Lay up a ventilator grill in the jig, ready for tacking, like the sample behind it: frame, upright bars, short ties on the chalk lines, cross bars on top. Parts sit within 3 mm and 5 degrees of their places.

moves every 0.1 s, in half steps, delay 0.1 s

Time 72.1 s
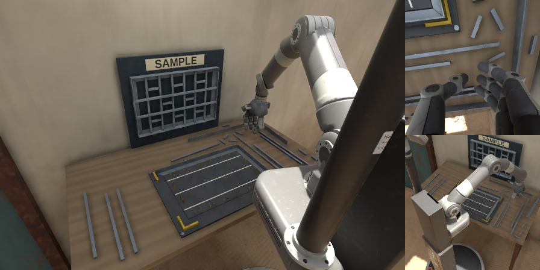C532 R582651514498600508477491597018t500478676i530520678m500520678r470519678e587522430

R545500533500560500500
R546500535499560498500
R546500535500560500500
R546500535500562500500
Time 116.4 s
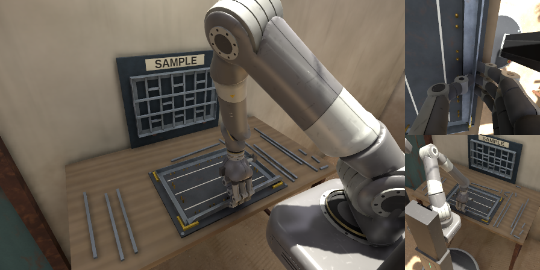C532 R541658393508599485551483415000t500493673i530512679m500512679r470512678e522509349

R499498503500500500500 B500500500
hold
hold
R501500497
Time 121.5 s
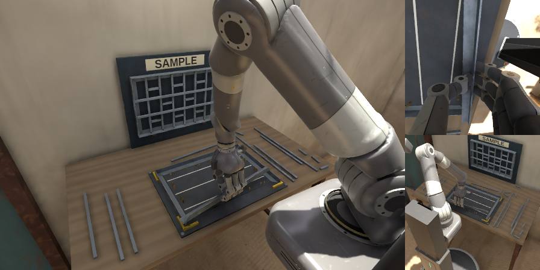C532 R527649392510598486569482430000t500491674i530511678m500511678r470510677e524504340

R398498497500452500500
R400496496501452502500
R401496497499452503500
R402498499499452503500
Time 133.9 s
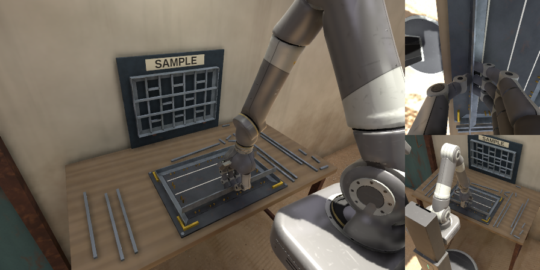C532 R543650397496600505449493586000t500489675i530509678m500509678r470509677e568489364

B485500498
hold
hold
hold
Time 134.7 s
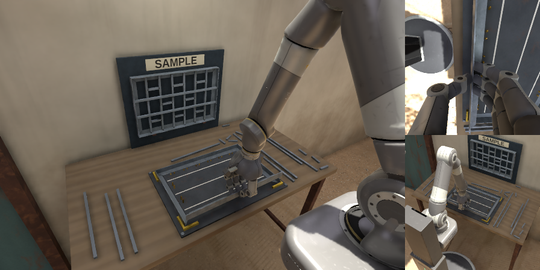C532 R545650394496600506450493586000t500489675i530509678m500509678r470509677e570489361

R502506496
R501504497
hold
hold
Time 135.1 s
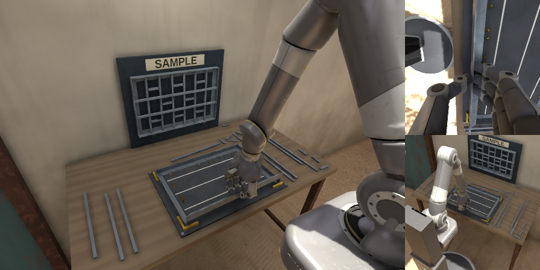C532 R545651394496600506450493586000t500489675i530509678m500509678r470509677e569490362

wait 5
R501502494507502503500
R502506492513504506500
R500508493510502505500
R501508497
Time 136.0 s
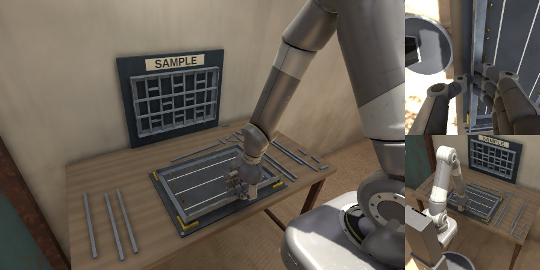C532 R545653393493599511451487586000t500489675i530509678m500509678r470509677e567490360

R500512500
R498512501
R498510501
R498510504
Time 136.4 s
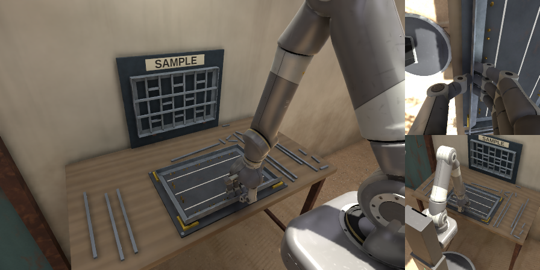C532 R545656393493599512451486586000t500489675i530509678m500509678r470509677e564492363

R499512503
R500512500
R500510500
R500508500
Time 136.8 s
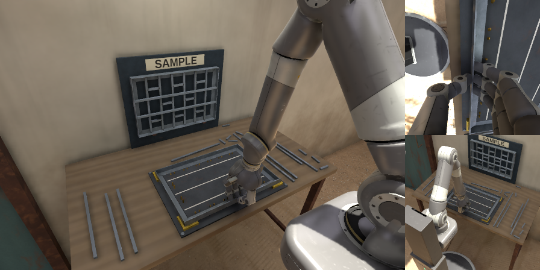C532 R545659394493599512451486586000t500489675i530509678m500509678r470509677e563495365

R502504499
R501502497
hold
hold
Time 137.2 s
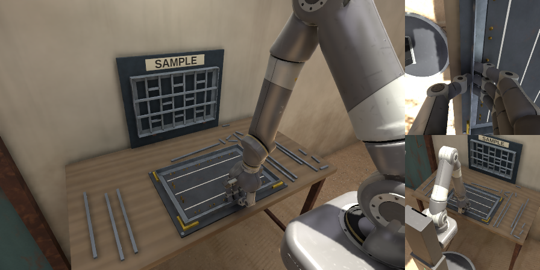C532 R544661394493599512451486586000t500489675i530509678m500509678r470509677e562496366

hold
R500500500t500511495i500493498m500493498r500494498
Rt500499500i500499500m500499500r500499500
Rt500498500i500502500m500502500r500502500
Rt500498500i500503500m500503500r500503500
Rt500497499i500504499m500504499r500504499
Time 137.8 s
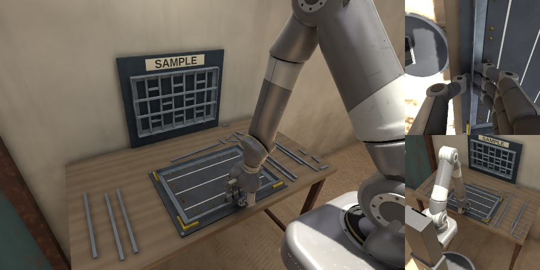C532 R544661394493599512451486586001t500486675i530510678m500510678r470511678e562496366

Rt500495500i500507500m500506500r500505500
Rt500494500r500505500
Rt500496501
Rm500502500r500502501
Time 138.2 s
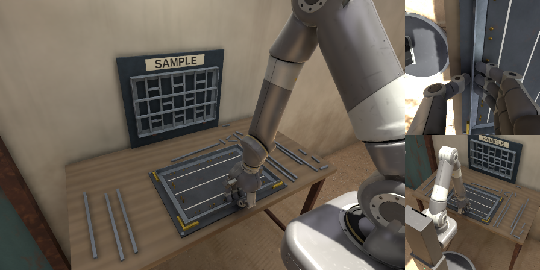C532 R544661394493599512451486586011t500482675i530516678m500516678r470516677e562496366

hold
hold
hold
R500484500
R500468500499500498500
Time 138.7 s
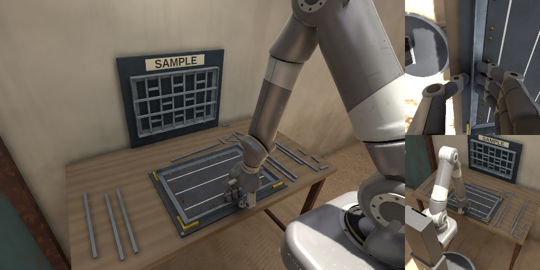C532 R544659394493599512451486586014t500480676i530517678m500517678r470517678e562495365

R500460500491500494500
R498460501485502491500
R498474504484502489500
R499490503486500493500
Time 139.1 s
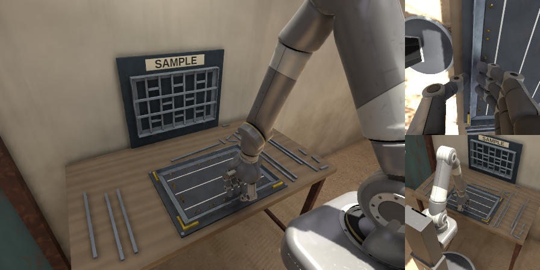C532 R544652394499600503451496587014t500480676i530517678m500517678r470517678e567491361

R498500501492500495500
hold
R500500500
hold
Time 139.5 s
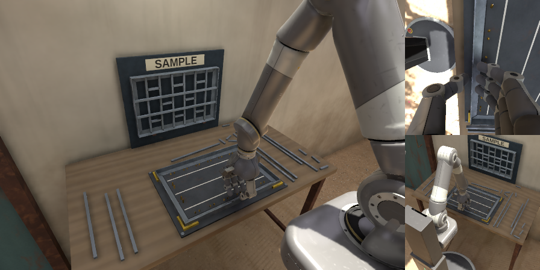C532 R544652394501600500451500587014t500480676i530517678m500517678r470517678e567491363

Rt500499500i500501500m500501500r500501500
Rt500489504i500515504m500511504r500516504
Rt500470508i500548506m500534507r500553505
Rt500442504i500581494m500557503r500584493
Rt500440498i500580483m500560496r500586477
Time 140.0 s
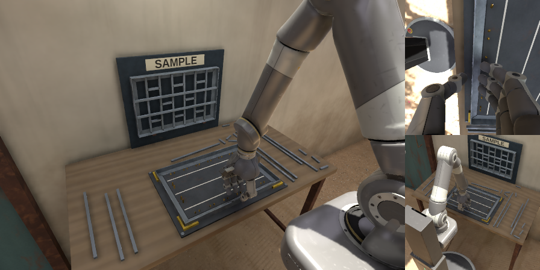C532 R544652394500600500451500587049t500465681i530545685m500537684r470548685e567491363

Rt500452493i500555480m500543493r500558475
Rr500528482
Rt500487496i500516489r500512491
Rt500494497i500512490m500503499r500506495
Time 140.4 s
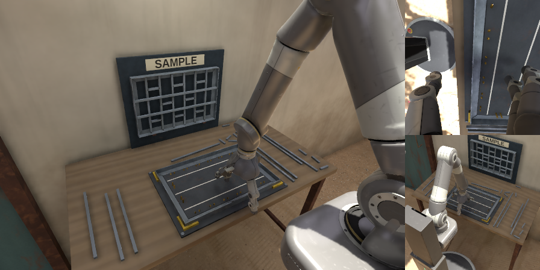C532 R544652394500600500451500587152t500412678i530614666m500589678r470620661e567491363

R497500499500498500500t500501499m500496500
R484500494500492500500t500510499m500488500
R464500485500486500500t500511500
R434500476500476500500t500511499i500501499m500489499
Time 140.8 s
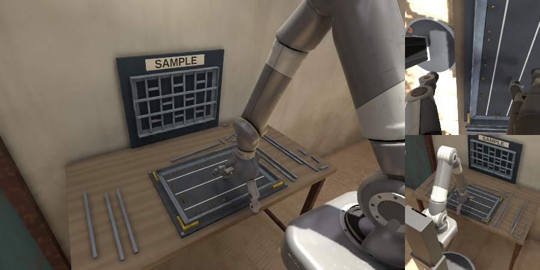C532 R542652393500600500448500585143t500415677i530624657m500581679r470624657e565492362

R407500467501466502500t500508499m500489499
R398500463501462502500t500507500m500489500
R397500462501462502500t500506500m500488500
R398500463501462502500t500507500m500487500
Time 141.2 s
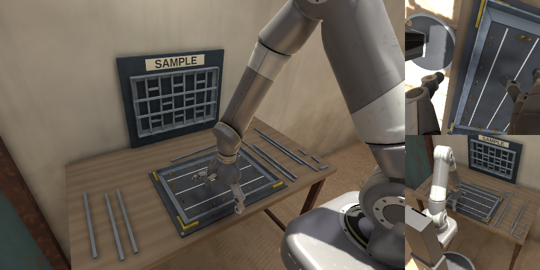C532 R522652386500600501428499569120t500425676i530624657m500568678r470624657e555494358

R398500463501460502500t500507500m500488500
R398500463501460502500t500508499m500488500
R398500463499462503500t500508500m500488500
R395500463499462503500t500509499m500488495
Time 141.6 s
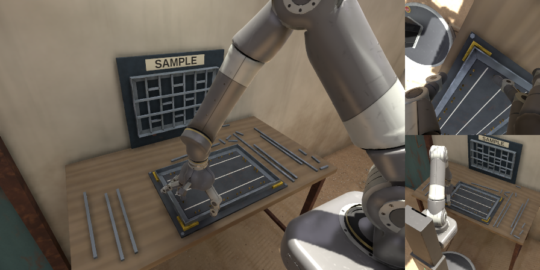C532 R499652377499600501410499544098t500433676i530624657m500554678r470624657e546499355

R398500463499462503500t500509500m500488490
R398500463501462502500t500510500m500487483
R398498463501462502500t500510500m500488487
R398500463499462503500t500510500m500489492
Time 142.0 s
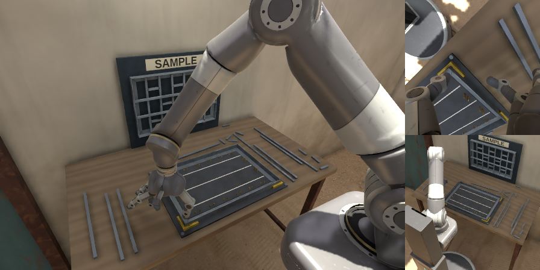C532 R475652369498600501401498515071t500442676i530624657m500537665r470624657e536507354

R398500463499462503500t500511494m500490497
R398500463500462504500t500512489m500489499
R398500463500462504500t500512485m500495499
R397500462499462503500t500513486m500495500
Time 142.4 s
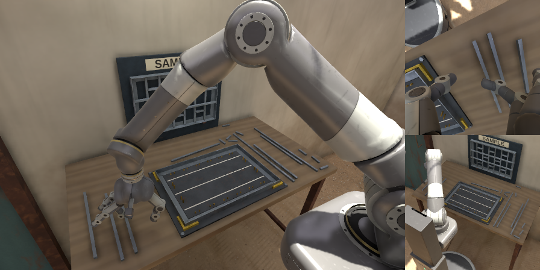C532 R452652361497600499401497485044t500457669i530624657m500524660r470624657e526517352

R399500465499462503500t500510491m500496500
R410502468499466503500t500508496
R425504472499472503500t500506499
R445504481499480503500t500505501
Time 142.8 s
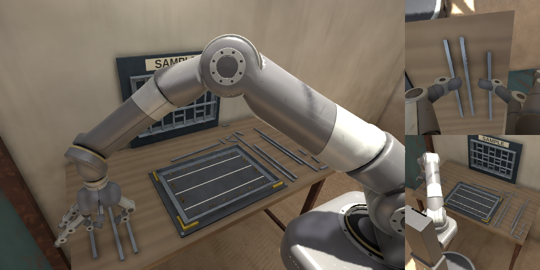C532 R431652353497600498409496459028t500469657i530624657m500520660r470624657e516532350

R466506488499488503500t500507501
R485504495
Rt500505500
R500498500501500502500t500500499m500498499
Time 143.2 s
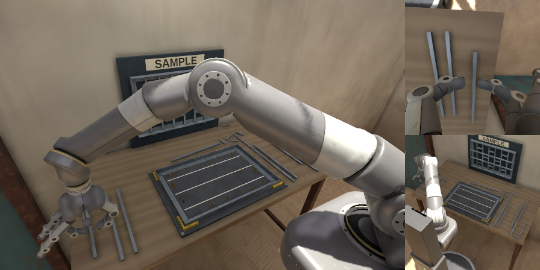C532 R425653351496600497413495452021t500475658i530624657m500520660r470624657e514536349

Rt500502498i500498502m500494497r500497503
Rt500500499i500500501m500499499r500501500
Rt500504499i500498503m500496499r500496503 B509500502
Rt500502501i500501499m500503502r500501499 B525500505
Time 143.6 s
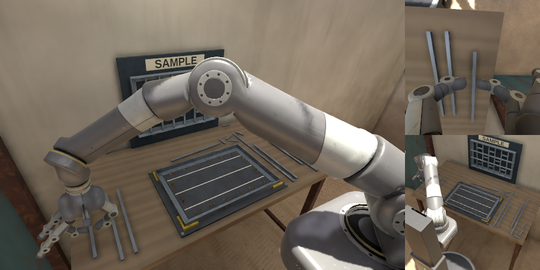C532 R425653351495600498413495452017t500476657i530624657m500516658r470624658e513535349

Rm500503502r500502498 B539500507
Ri500502498r500503497 B547500508
Ri500505496r500505496 B546501510
B537501510
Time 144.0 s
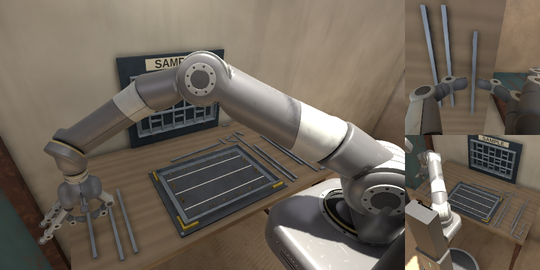C532 R415653364495600497414495450017t500478658i530621660m500519660r470620661e503535365

Ri500503497 B524500503
hold
hold
hold
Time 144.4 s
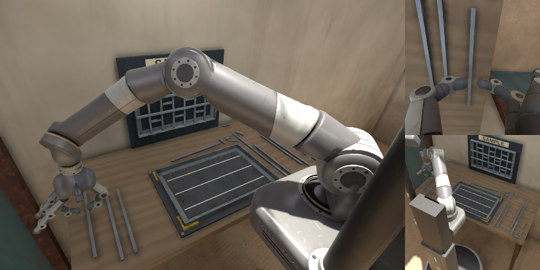C532 R411653369496600497414495449018t500478658i530625657m500519660r470623658e500536369

hold
hold
hold
hold
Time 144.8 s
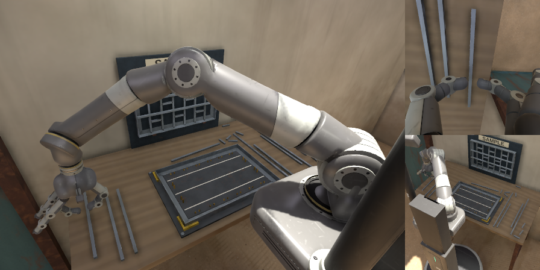C532 R411653369496600497414495449018t500478658i530625657m500519660r470624658e500535369

hold
R499518503
R499536506
R499540506
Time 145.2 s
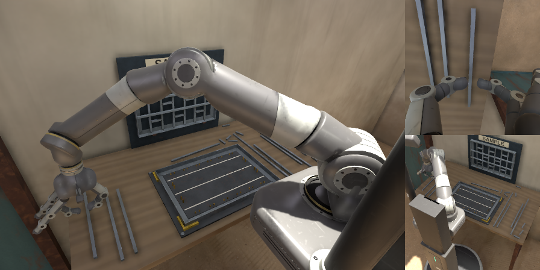C532 R411656369496600497414495449018t500478658i530625657m500519660r470624658e499538369

R499530503
R500516500
hold
hold
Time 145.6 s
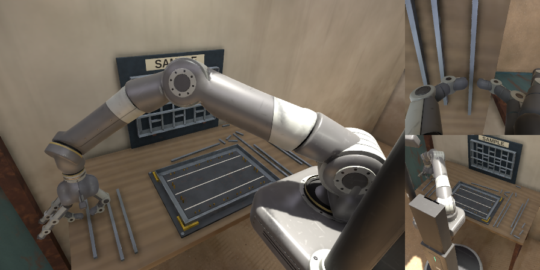C532 R411661370496600497414495449018t500478658i530625657m500519660r470624658e498541370

hold
hold
hold
R501498502
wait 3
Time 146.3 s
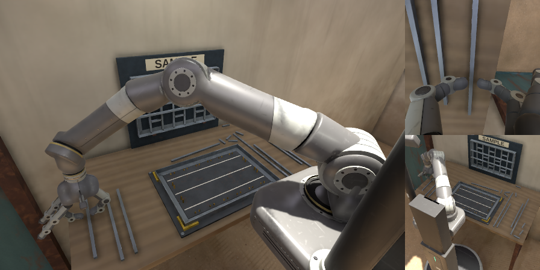C532 R411661370495600497414495449018t500478658i530625657m500519660r470624658e498541370

R501516502
R503532501
R502536499
R499528498
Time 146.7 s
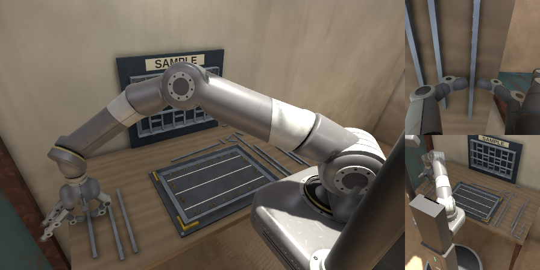C532 R411666370496600497414495449018t500478658i530625657m500519660r470624658e497544370

R500518500
R500512500
R500508500
hold
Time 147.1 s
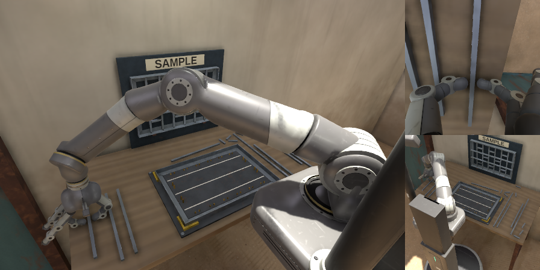C532 R411669370496600498414495449017t500479657i530625657m500519660r470624658e497546370

R500506500
hold
Rt500503501m500496500r500501499
Rt500504501m500495500
Rm500495500
Rt500503501m500495500
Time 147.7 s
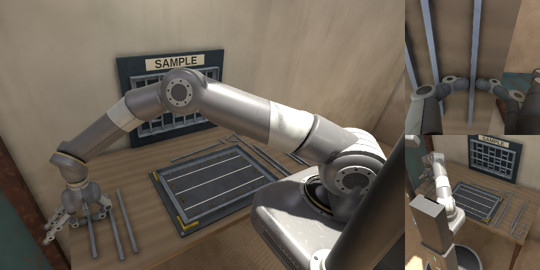C532 R411669370496600498414495449010t500482657i530625657m500515660r470623659e497546370

Rt500503501m500499500
hold
Rt500500499i500499501m500496498
Rt500505497i500494505m500486492r500499501
Rt500510494i500493506m500478486r500495504
